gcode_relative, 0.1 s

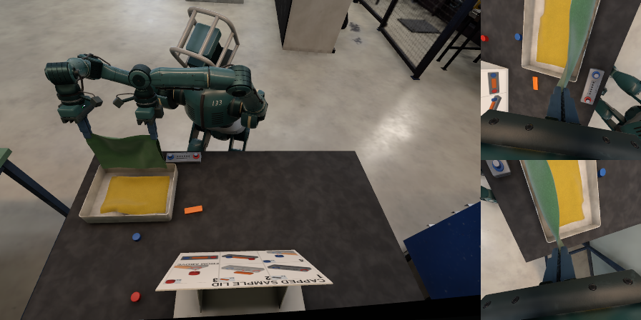R 472 -296 265, 23 7 -97, 92 29 24, 3. L 404 -79 263, 23 7 -97, -93 -28 -24, 3. Base. Camera 871 336 863, -60 -12 -79, -27 96 6

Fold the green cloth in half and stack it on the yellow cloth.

T1 G91 G1 X0.0 Y0.0 Z0.0 A0.0 B0.0 C0.0 S0.0
T2 G91 G1 X0.0 Y0.0 Z0.0 A0.0 B0.0 C0.0 S2.3
